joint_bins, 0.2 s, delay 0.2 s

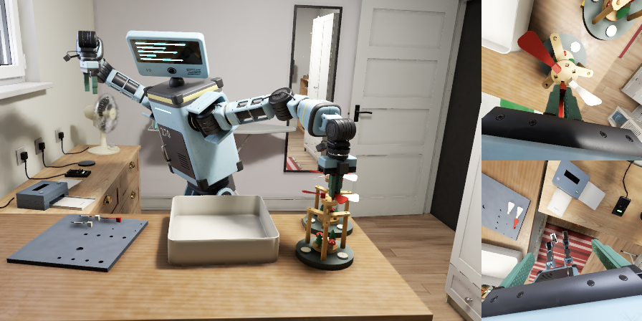R joints 139 28 -78 89 -60 115 -109, 412 -132 490, 0 0 -100, 0 -100 0, 110. L joints 74 126 -94 51 125 -80 -8, -75 842 240, -1 0 -100, -94 33 1, 10. Torso joints 473. Base. Camera 871 1632 666, -56 -78 -27, -82 58 3

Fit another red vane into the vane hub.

128 128 128 128 128 128 128 255 129 127 127 128 128 129 130 0 128 128 128 128
